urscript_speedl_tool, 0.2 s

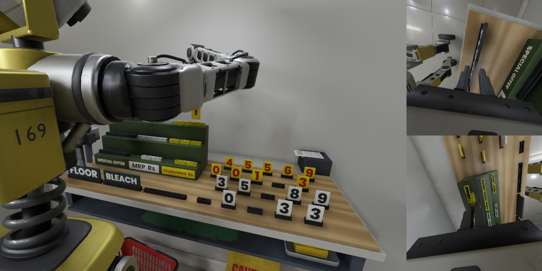R -29 112 823, 0 100 -1, -27 -1 -96, 5. L -431 305 677, 0 100 0, 28 0 96, 22. Base. Camera 399, 1 28 96, 100 -2 0

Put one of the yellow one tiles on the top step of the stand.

speedl(in_tool([-0.213, -0.042, 0.000, 0.00, 0.00, 0.00]), a=5) # right
rq_move(255) # right
speedl(in_tool([0.000, 0.000, 0.000, 0.00, 0.00, 0.00]), a=5) # left
rq_move(204) # left
set_base([0.000, 0.000, 0.00])
